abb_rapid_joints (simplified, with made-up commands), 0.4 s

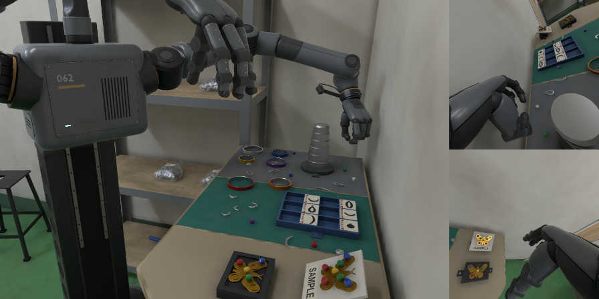R joints 101 43 -55 79 -109 95 -126, 585 17 372, 0 0 -100, 100 0 0, 96, tips 17 -13 122, 29 106 123, 6 107 125, -18 107 121. L joints 54 107 -78 66 153 -60 -72, 441 667 111, 0 -1 -100, -89 46 -1, 10, tips 17 -28 107, 26 -64 109, 6 -44 75, -13 -40 67. Torso joints 634. Base. Camera 972 -286 440, -73 60 -33, 63 77 1
T_ROB_R: MoveAbsJ [100.6,42.8,-55.4,78.6,-109.3,95.1,-126.2], v10, fine, tool0;
T_ROB_R: g_MoveTo 96.0;
T_ROB_R: Set_thumb [16.9,-12.7,121.9];
T_ROB_R: Set_index [29.1,106.0,123.5];
T_ROB_R: Set_middle [5.6,107.0,124.6];
T_ROB_R: Set_ring [-18.0,106.8,121.1];
T_ROB_L: MoveAbsJ [54.2,107.2,-78.4,66.3,153.1,-60.0,-72.1], v10, fine, tool0;
T_ROB_L: g_MoveTo 9.7;
T_ROB_L: Set_thumb [16.9,-28.0,107.2];
T_ROB_L: Set_index [25.6,-64.4,108.6];
T_ROB_L: Set_middle [5.6,-44.0,75.0];
T_ROB_L: Set_ring [-13.1,-40.5,66.6];
Set_torso [634.1];
Set_base [0.0,0.0,0.0];

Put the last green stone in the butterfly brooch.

T_ROB_R: MoveAbsJ [100.6,42.9,-55.4,78.6,-109.2,95.1,-126.2], v10, fine, tool0;
T_ROB_L: MoveAbsJ [47.0,95.9,-78.9,49.9,159.6,-63.6,-85.3], v200, fine, tool0;
T_ROB_L: g_MoveTo 9.8;
T_ROB_L: Set_thumb [16.9,-27.9,107.2];
T_ROB_L: Set_index [25.6,-64.2,108.5];
T_ROB_L: Set_middle [5.6,-44.0,75.1];
T_ROB_L: Set_ring [-13.2,-40.6,66.2];
